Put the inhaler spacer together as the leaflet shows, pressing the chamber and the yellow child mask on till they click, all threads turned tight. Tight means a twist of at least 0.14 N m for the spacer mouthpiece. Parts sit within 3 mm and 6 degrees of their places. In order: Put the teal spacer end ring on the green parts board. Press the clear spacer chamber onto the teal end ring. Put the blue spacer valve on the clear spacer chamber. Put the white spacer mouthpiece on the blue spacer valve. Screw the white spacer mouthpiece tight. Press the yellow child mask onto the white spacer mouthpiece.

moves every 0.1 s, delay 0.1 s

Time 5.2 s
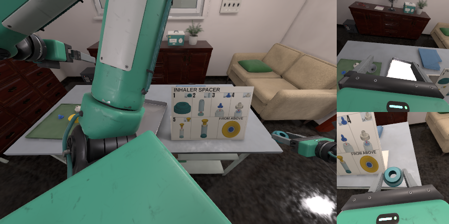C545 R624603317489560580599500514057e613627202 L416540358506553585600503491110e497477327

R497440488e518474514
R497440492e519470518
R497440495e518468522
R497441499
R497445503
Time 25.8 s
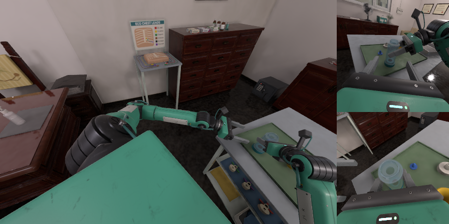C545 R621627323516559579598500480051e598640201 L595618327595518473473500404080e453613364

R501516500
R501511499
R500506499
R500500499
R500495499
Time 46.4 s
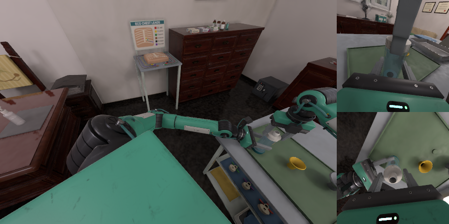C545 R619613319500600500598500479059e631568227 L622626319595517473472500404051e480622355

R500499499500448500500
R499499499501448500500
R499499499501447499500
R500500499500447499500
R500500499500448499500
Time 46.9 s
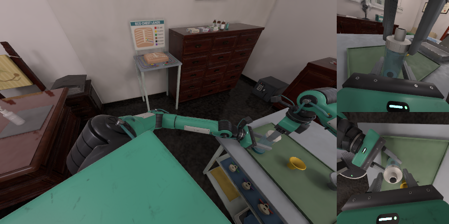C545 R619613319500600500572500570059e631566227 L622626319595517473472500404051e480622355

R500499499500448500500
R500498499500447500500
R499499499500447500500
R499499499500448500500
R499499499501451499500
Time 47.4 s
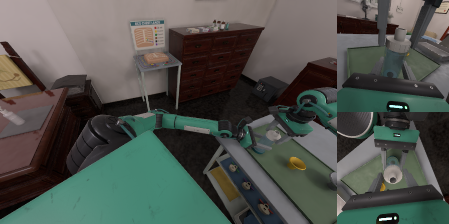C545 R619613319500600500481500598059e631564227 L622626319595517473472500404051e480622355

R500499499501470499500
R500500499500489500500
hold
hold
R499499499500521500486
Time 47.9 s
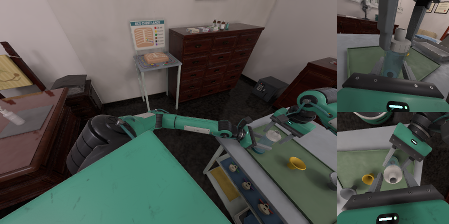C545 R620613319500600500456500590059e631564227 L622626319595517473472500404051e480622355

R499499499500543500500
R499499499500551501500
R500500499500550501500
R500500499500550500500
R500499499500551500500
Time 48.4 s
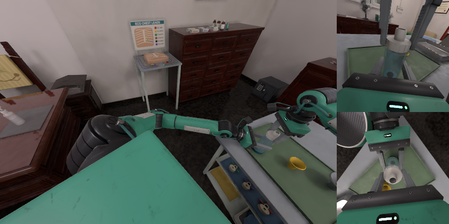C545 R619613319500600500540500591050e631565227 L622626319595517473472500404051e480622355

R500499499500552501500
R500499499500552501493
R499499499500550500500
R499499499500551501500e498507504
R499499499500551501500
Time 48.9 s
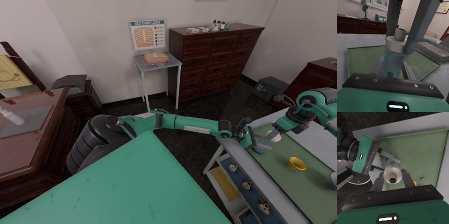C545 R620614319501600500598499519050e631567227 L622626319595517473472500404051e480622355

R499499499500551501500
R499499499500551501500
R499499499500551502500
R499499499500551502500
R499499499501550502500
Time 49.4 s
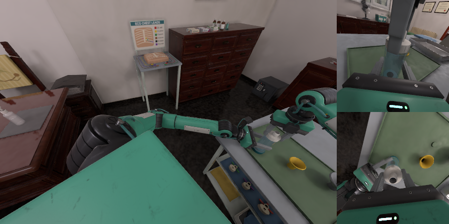C545 R620614319501600500573499431050e630569228 L622626319595518473472500404051e480622355

R499500499501551501500
R499500499501551501500
R499500499501551501500
R499500499501550501500
R499500500501543501500
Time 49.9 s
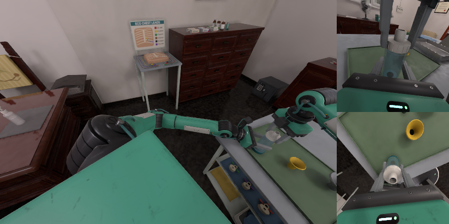C545 R620614319500600500486500401050e630571228 L622626319595517473472500404051e480622355

R499500500501535501500
R499499499501525500500 L500500500500499500500
R499499499501516500500
R500499499500509500500
hold
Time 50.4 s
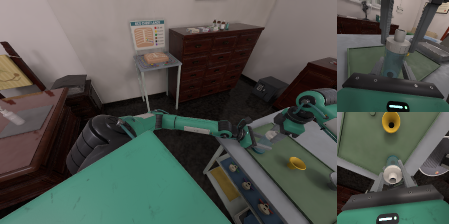C545 R619614319500600500446500416050e630573228 L622626319595517473473500404051e480623355

hold
L500500499500500500500
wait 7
R500499499501517500500e498507502
R500499499500532500500
R500499499500532500500
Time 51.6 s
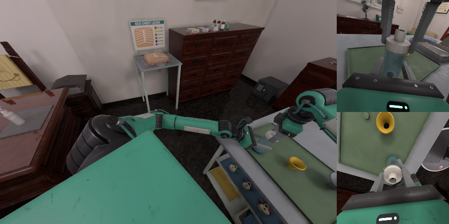C545 R620614319500600500428500431050e629575228 L622627319595517473472500404051e480623355

R500499499500525500500
R500499499501514500500
hold
R500499499500501500500
hold
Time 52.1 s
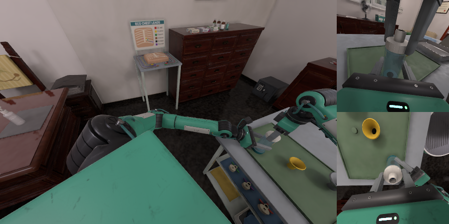C545 R620614319500600500414500449050e629576228 L622627319595517473472500404051e480622355

R500499499500501500510
R500499499500501500509
hold
hold
R500498499500500500509
R500488499
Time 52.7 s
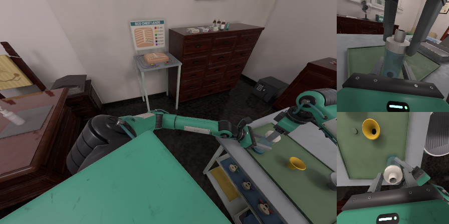C545 R620614319500600500414500450059e629575228 L622627319595517473472500404051e480623355

R499476498500498500500
R500470497500488499500e502479503
R502468495499477498500e504467500
R508470488497465497500e507458492
R513473480497455495512e509463484
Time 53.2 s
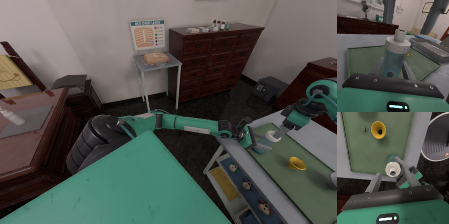C545 R621601318502600499429500430068e631561227 L622626319595517473473500404051e480623355

R518482473497453493500
R522491470497453490500
R524502470498454488500
R524509472500455486500
R522516474503457484500
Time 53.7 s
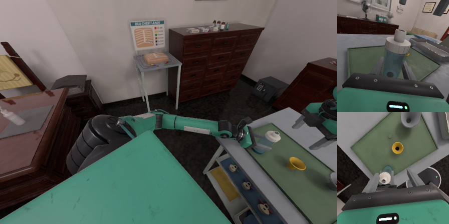C545 R632596303519598502507501400080e638555209 L622627319595517473473500404051e480623355

R520520478506459483500
R518522482509462483500
R516523485511464484500
R514525488514466484500
R512525491518468486500
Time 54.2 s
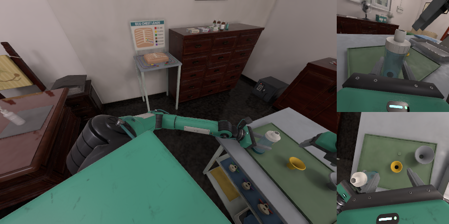C545 R642608293535586538573500431080e642565179 L622627319595517473473500404051e480623355

R509525494520471488500e492524445
R507524497520475490500e491519455
R504518500516481493500e492516470
R502512502512487496500
R501506503507494498500
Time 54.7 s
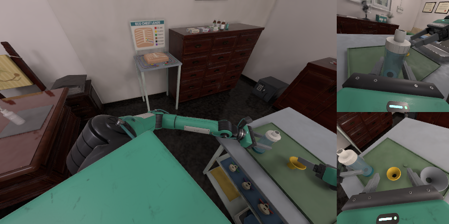C545 R645620292523562575596499471080e637574158 L622626319595517473473500404051e480623355

R500502501503498500500
hold
hold
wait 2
R499500501
R499500502
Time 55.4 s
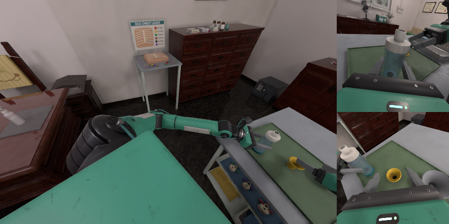C545 R646621292521558579597500475080e637575158 L622626319595517473473500404051e480623355

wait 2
R499499500
hold
R499503502
R500509505
R501515508
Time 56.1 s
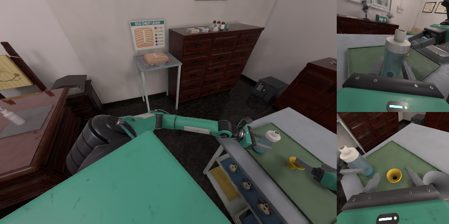C545 R646622294521558579597500475080e638576159 L622626319595517473473500404051e480623355

R501519510
R501520511
R501518510e501509514
R501514509
R501510506
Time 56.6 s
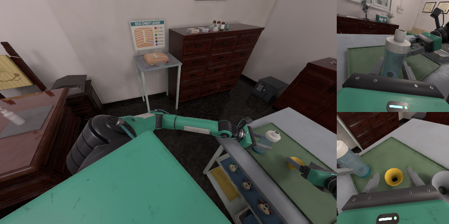C545 R647632299520558579597500475080e638581165 L622626319595517473473500404051e480623355

R500505503500500500460
R500501501500500500460
R500499500500500500460
R499499499500500500490
R499499499500500499490
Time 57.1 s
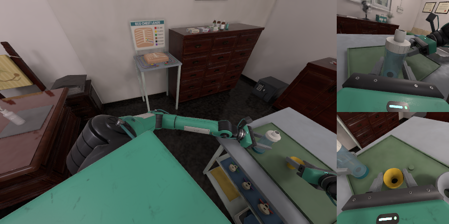C545 R647635300520558579597500475056e638582166 L622626319595517473473500404051e480623355

R499499500500500499490
R499499500500500500500
hold
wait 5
R500499499
hold
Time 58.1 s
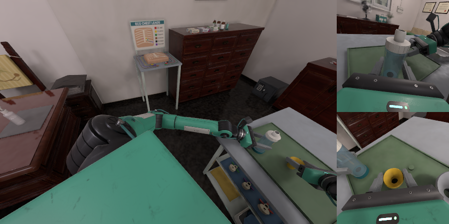C545 R647635300521558579597500475056e638582166 L622626319595517473473500404051e480623355

hold
hold
R498485500
R497470501
R493456504500499500500e505477503
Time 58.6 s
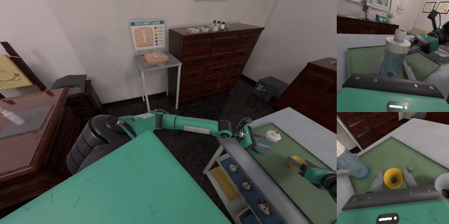C545 R647628300521558579597500475056e638580166 L622626319595517473473500404051e480623355

R487447509e506473508
R481442515500498500500e506474516
R476445519e506476520
R471448523500498500500
R466453527
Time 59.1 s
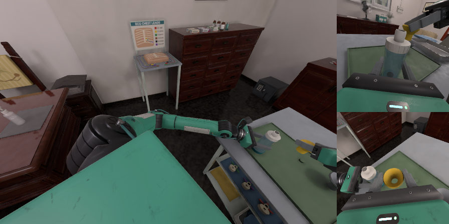C545 R637600309518558579597500477056e641566174 L622626319595517473473500404051e480623355

R461466531500498500500
R461481532e500493543
R471498524e499500532
R482511514500499500500e499507518
R492512504
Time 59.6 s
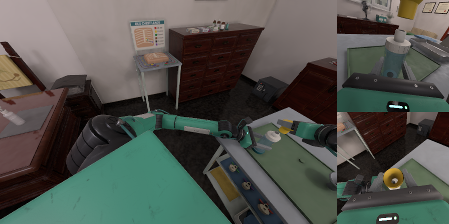C545 R621593322517558579598500480056e642564191 L622626319595517473473500404051e480623355

R498503500
hold
hold
R500501500
R500504500
R499507499501500500500
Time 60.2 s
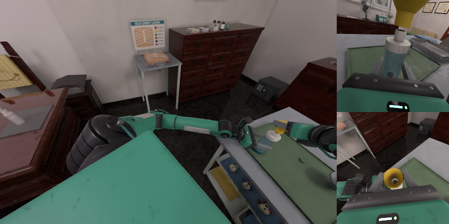C545 R620594323516558580598500480056e641565192 L622626319595517473473500404051e480623355

R499509499
R500510499
R500511500
R500511500 L499499499
R499511499 L499497499
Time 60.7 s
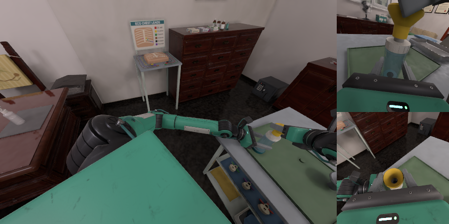C545 R620600323516558580598501480056e641569191 L622626319595517473473500404051e480623355

R499512499 L499494499
R500515500 L499492499
R500515500
hold
R500508499 L499495499
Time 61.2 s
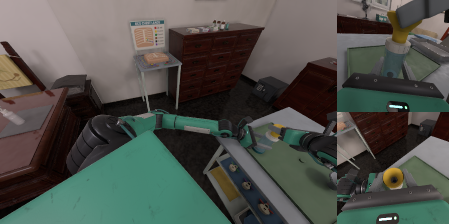C545 R620602323516556581598500480057e641571191 L622626319595518473473500404051e480623355

R500504499e500496503 L499497499
R500501500 L499499499
R500498500 L499500499
hold
hold
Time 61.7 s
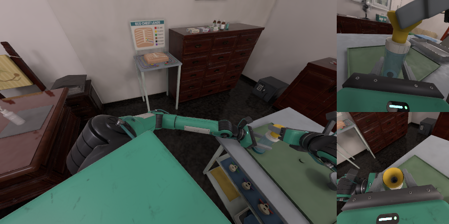C545 R620602323516558580598500480056e641570191 L622626319595518473473500404051e480623355

R499496499
hold
hold
R499496500 L499501500
hold
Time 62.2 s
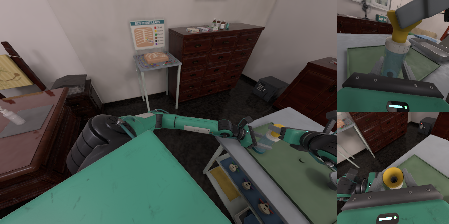C545 R620602323516558580598500480056e641570191 L622626319595517473472500404051e480623355

hold
R500499499
R500501499500500500512 L499502499501500500513
hold
hold
hold
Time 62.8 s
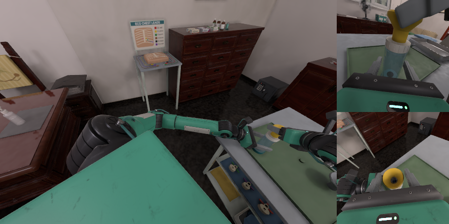C545 R620602323516558580598500480068e641570191 L622627319595518473472500404064e480623355

R498499498500501500512 L498498500500500500516
R497490492 L490496502
R496479485500500500500 L480493504
R495468478e503481481 L470489507
R493463474e502478480 L463486509
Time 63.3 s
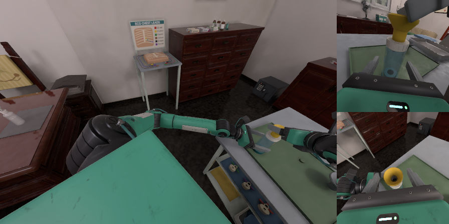C545 R619596318517558580598500480080e641566186 L616625320595518473472500404080e472621357

R494467477e501480483 L461486511
R496477484 L463487510
R498488492 L471490507e473484511
L480493505e481486508
L490496502e491491505
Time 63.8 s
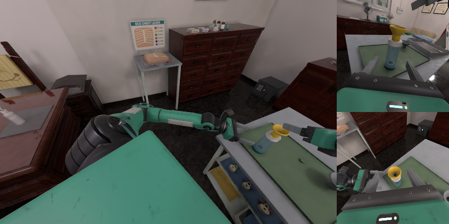C545 R618584310517558580598500479080e642559180 L599619326595518473473500404080e456614363

Le498496503
hold
L499499499
hold
hold
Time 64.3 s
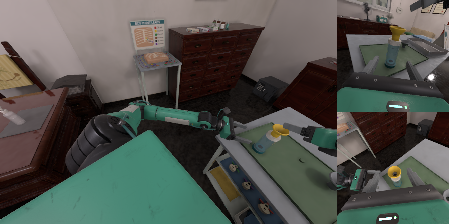C545 R618584310517558580598500479080e642559180 L597618326595518473472500404080e455613363

hold
L500499499
hold
hold
hold
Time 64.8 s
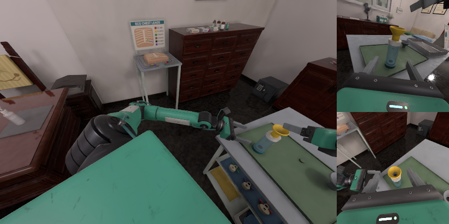C545 R618584310517558580598500479080e642559180 L597618326595518473472500404080e455613363

hold
hold
hold
hold
hold
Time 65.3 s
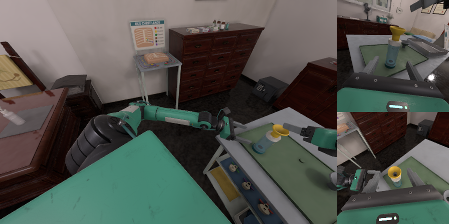C545 R618584310517558580598500479080e642559180 L597618326595518473472500404080e455613363

done
